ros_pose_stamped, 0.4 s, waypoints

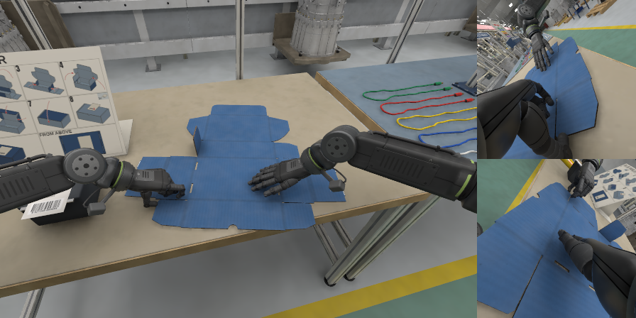R 486 -119 -9, 2 -4 -100, 15 99 -4, 26, tips 46 87 62, 22 120 82, 3 131 83, -15 121 82, -34 104 70. L 451 175 4, 5 -17 -98, -28 94 -18, 31, tips 11 -8 91, 13 -67 91, 5 -36 62, -8 -34 56, -18 -33 50. Base. Head 0 45. Camera 129 2 472, 71 0 -70, 0 -100 0
right_pose: {position: {x: 0.4861, y: -0.1192, z: -0.0086}, orientation: {x: 0.076, y: 0.997, z: -0.019, w: 0.010}}
right_gripper: {position: 0.0261}
right_thumb: {thumb_x: 0.0463, thumb_y: 0.0871, thumb_z: 0.0623}
right_index: {index_x: 0.0222, index_y: 0.1203, index_z: 0.0819}
right_middle: {middle_x: 0.0033, middle_y: 0.1313, middle_z: 0.0826}
right_ring: {ring_x: -0.0151, ring_y: 0.1215, ring_z: 0.0819}
right_little: {little_x: -0.0337, little_y: 0.1043, little_z: 0.0705}
left_pose: {position: {x: 0.4513, y: 0.1751, z: 0.0036}, orientation: {x: -0.141, y: 0.986, z: -0.090, w: 0.014}}
left_gripper: {position: 0.0308}
left_thumb: {thumb_x: 0.0114, thumb_y: -0.0085, thumb_z: 0.0910}
left_index: {index_x: 0.0129, index_y: -0.0674, index_z: 0.0914}
left_middle: {middle_x: 0.0054, middle_y: -0.0364, middle_z: 0.0624}
left_ring: {ring_x: -0.0083, ring_y: -0.0337, ring_z: 0.0560}
left_little: {little_x: -0.0181, little_y: -0.0328, little_z: 0.0498}
base: {forward: 0.0000, left: 0.0000, turn_left: 0.000}
head: {pan: 0.002, tilt: 0.781}

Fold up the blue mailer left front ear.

right_pose: {position: {x: 0.4848, y: -0.1228, z: -0.0254}, orientation: {x: 0.073, y: 0.995, z: -0.068, w: -0.004}}
right_gripper: {position: 0.0107}
right_thumb: {thumb_x: 0.0469, thumb_y: 0.0871, thumb_z: 0.0619}
right_index: {index_x: 0.0223, index_y: 0.1133, index_z: 0.0890}
right_middle: {middle_x: 0.0055, middle_y: 0.1012, middle_z: 0.1057}
right_ring: {ring_x: -0.0148, ring_y: 0.1194, ring_z: 0.0842}
right_little: {little_x: -0.0336, little_y: 0.1043, little_z: 0.0707}
left_pose: {position: {x: 0.4531, y: 0.1679, z: 0.0258}, orientation: {x: -0.140, y: 0.975, z: -0.172, w: 0.025}}
left_gripper: {position: 0.0164}
left_thumb: {thumb_x: 0.0144, thumb_y: -0.0127, thumb_z: 0.0898}
left_index: {index_x: 0.0125, index_y: -0.0674, index_z: 0.0914}
left_middle: {middle_x: 0.0054, middle_y: -0.0363, middle_z: 0.0617}
left_ring: {ring_x: -0.0083, ring_y: -0.0338, ring_z: 0.0561}
left_little: {little_x: -0.0180, little_y: -0.0329, little_z: 0.0497}
base: {forward: 0.0000, left: -0.0001, turn_left: -0.001}
